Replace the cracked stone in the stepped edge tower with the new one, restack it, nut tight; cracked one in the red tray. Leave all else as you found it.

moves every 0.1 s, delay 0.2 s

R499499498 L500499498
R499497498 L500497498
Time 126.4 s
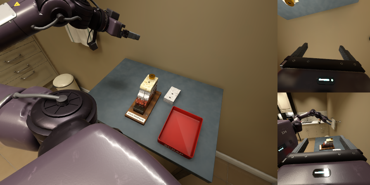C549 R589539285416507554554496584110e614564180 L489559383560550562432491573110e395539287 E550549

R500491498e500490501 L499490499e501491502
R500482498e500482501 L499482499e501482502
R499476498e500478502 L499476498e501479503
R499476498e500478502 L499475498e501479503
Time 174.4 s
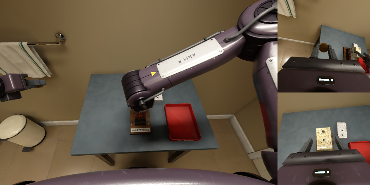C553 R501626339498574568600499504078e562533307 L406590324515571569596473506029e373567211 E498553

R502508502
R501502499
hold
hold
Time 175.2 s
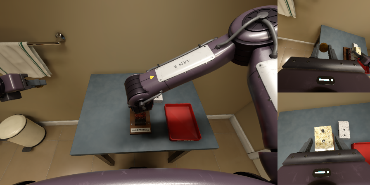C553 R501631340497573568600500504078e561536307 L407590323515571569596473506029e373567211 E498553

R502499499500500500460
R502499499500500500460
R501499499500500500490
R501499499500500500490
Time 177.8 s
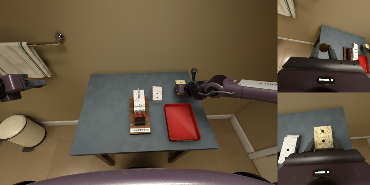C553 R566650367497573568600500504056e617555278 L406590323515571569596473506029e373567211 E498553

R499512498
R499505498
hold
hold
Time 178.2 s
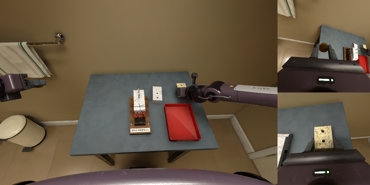C553 R568657368497573568600500504056e616558280 L406590323515571569596473506029e373568210 E498553

R500499499
R500500499500500500522
hold
hold
R500500499
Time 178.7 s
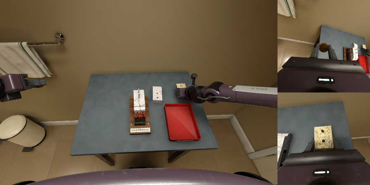C553 R568657368497573568600500504061e615558280 L406590323515571569596473506029e373568211 E498553

hold
hold
R500498499
R501491498
R500482497
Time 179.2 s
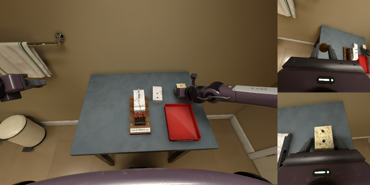C553 R568657368497573568600500504078e615558280 L406590323515571569596473506029e373567211 E498553

R498471494
R494463490
R483462487
R472467483
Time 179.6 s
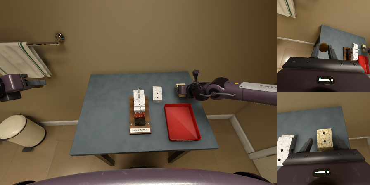C553 R566645366497573568600500504078e619554275 L406590323515571569596473506029e373568211 E498553

R464473481
R461477480
R459479479
R459479478
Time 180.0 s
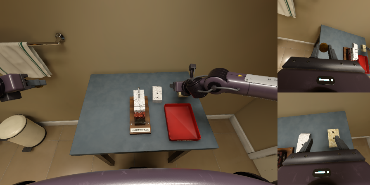C553 R552633358497573568600500504078e617551278 L406590324515571569596473506029e373567211 E498553

R460479478e474491529
R460479479e468490533
R459479479e461490534
R458481478e455486532
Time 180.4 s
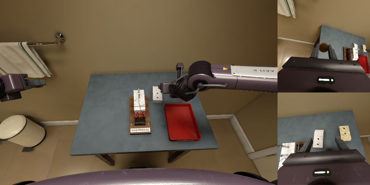C553 R533624349497573568600500505078e607548290 L406590324515571569596473506029e373567211 E498553

R458485478e446478531
R458489477e437467526
R460494478e435462517
R464497480e438465508
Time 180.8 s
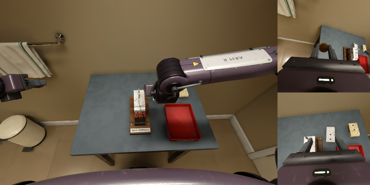C553 R512617338497573568600500505078e583538303 L406591323515571569596473506029e373568211 E498553

R474499484e453473501
R485500489e469481497
R493500494e483488497
Re492493498
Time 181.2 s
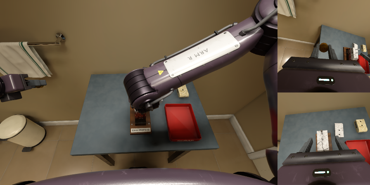C553 R502617333497573568600500504078e563525304 L407591324515571569596473506029e374567211 E498553

hold
hold
hold
hold
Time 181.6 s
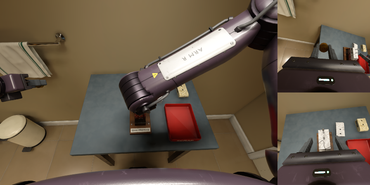C553 R501617332497573568600500504078e560523304 L407591324515571569596473506029e373567211 E498553

R500508500e492497499
R501517503
R500523505
R501527505
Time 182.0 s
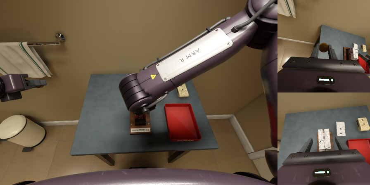C553 R501620333497573568600500504078e558523304 L407591324515571569596473506029e373567211 E498553

R501529506
R501529505
R501524504
R501517502
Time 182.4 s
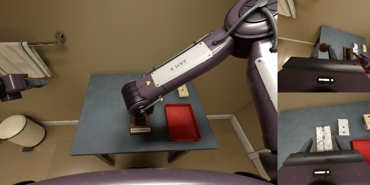C553 R501633336497573568600500504078e555532306 L407591323515571569596473506029e373567211 E498553

R500509500
hold
R501499499
hold
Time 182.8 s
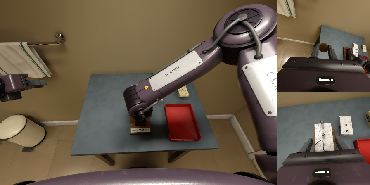C553 R501638337497573568600500504078e554535307 L407590323515571569596473506029e373567211 E498553

hold
hold
R501499499500500500460
R501499499500500500460
R501499499500500500460
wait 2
R502500499500500500460
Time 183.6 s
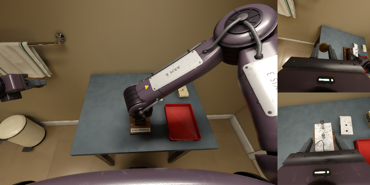C553 R501638337497573568600500504058e554535307 L407590323515571569596473506029e373567211 E498553

R501500499500500500460
R501500499500500500490
R501495499500500500490
R501487499500500500490e500488497
R501476499e504483496
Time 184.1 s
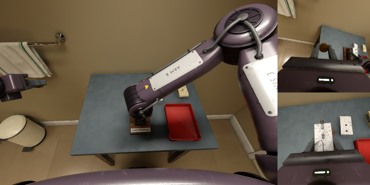C553 R501637337497574568600500504056e555535307 L407591323515571569596473506029e373567211 E498553

R501469498e508482495
R501466498e509481494
R501466499e509481493
R508470496501498500500e518482492
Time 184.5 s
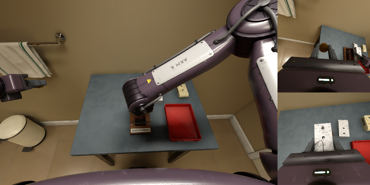C553 R501626337497574568600500504056e558527305 L407591323515571569596473506029e373568211 E498553

R521478491501493500500e535485490
R536488486500490500500e552489486
R543498482500487500500e566497480
R545508482500487500500e573508474
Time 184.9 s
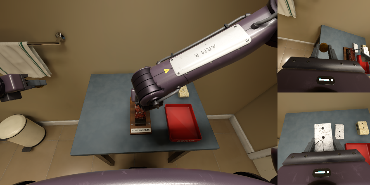C553 R509617334491573567599500514056e574520300 L407591323516571569596473506029e374567210 E498553

R541516483500487500500e573517467
R536519485500489500500e567522461 L500499499500499500500
R529517487500491500500 L499500499
R524515488500491501500e552537454
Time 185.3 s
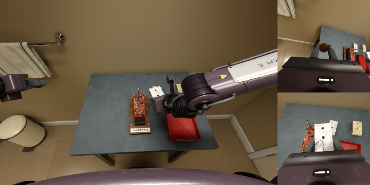C553 R526624327478574564595500532056e604526286 L406590323515571569596473506029e373567211 E498553

R523515489501491501500e551549444
R527517488501491500500e543551435
R531518487501491500500e531545430
R532520486501490500500e519536431
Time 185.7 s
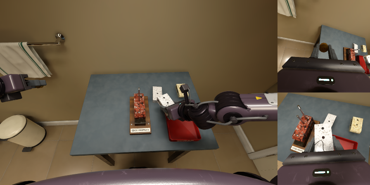C553 R537632323470573561590501544056e626545262 L406591323515571569596473507029e373568211 E498553

R533521486501489500500e510526439
R530519487500491500500e504512455
R524514490500493499500e500502474
R513507494
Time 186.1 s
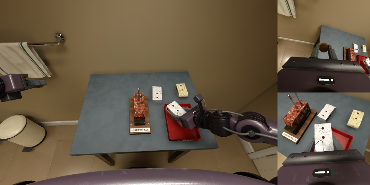C553 R551641318460573556582501557056e631556235 L406590324515571569596473507029e372567211 E498553

R505502497501499500500
hold
hold
hold
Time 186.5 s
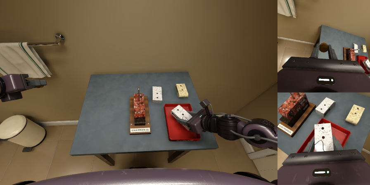C553 R554644316459573555580500560056e631556231 L406591324515571569596473507029e373567211 E498553

hold
hold
R499499500500499500500
hold
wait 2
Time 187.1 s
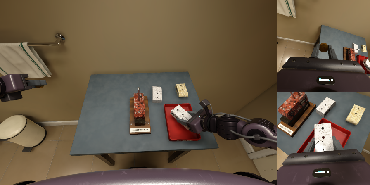C553 R554644316459573554579500561056e631556232 L406591324515571569596473507029e373567211 E498553

hold
R500506499
R500515499
R501522498
R501524498
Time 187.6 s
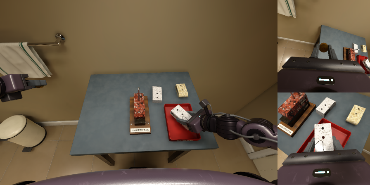C553 R554647317459573554579500561056e631556236 L406591324515571569596473507029e373567211 E498553

R501519498e498503520
R500511498e498504511
R500504498e498503504
Re499501502
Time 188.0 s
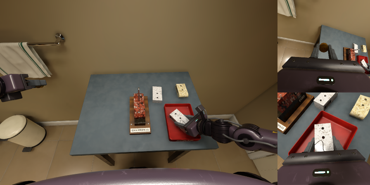C553 R554655316459573554579500561056e630556244 L406590324515571569596473507029e372567211 E498553

hold
hold
R500501499499500500518
hold
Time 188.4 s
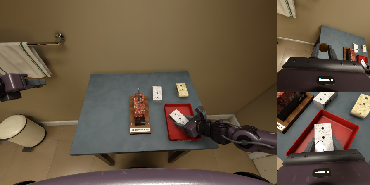C553 R554656316458572555579500561056e631556244 L406590324515571569596473507029e373567211 E498553

hold
hold
R500501499
hold
R500498499
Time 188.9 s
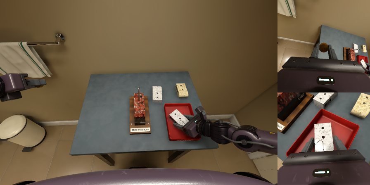C553 R554656316458573555580500561074e631556245 L406590324515571569596473507029e373567211 E498553

R501490498
R502481498500501500500
R502471499499507499500
R501466502497514498500
